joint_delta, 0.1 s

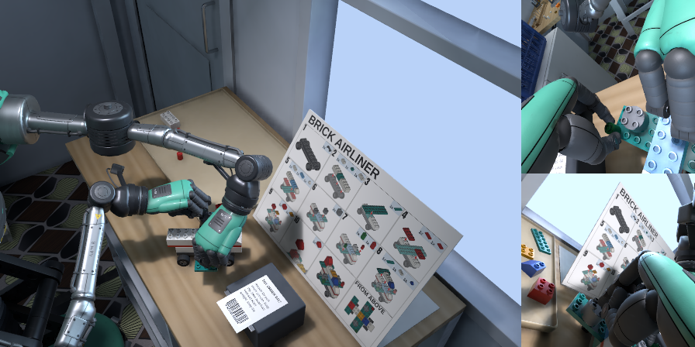R joints 61 14 -69 113 -13 -84 60, 538 87 924, 58 3 -82, 80 20 57, 0, tips 21 44 80, 17 48 124, 6 44 75, -10 40 66, -22 39 60. L joints 99 -2 -81 31 118 -101 -98, 560 -34 912, -2 0 -100, 71 70 -1, 3, tips 15 -34 123, 16 -59 125, 6 -45 63, -10 -43 56, -22 -42 51. Torso joints 187. Base. Camera 622 -628 1717, 4 72 -69, 100 -6 0

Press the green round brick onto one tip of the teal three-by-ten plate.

R499500499499499502501500t500501500i500500500m500500500r500500500l500500500 L498504500509499503503497t501488497i501511497m500501500r500500500l500500500 B500500500
